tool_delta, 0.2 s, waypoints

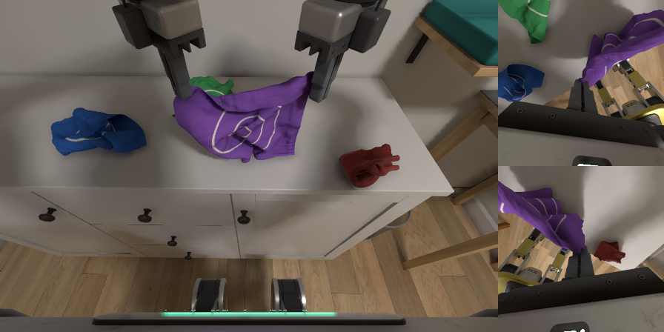R 111 193 283, 0 100 0, 72 0 69, 2. L -107 192 289, 0 100 0, 69 -1 -72, 2. Base. Head 0 54. Camera 1176, 0 81 58, 100 0 0

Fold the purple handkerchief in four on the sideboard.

R492503494500500500502 L494500493500500500501
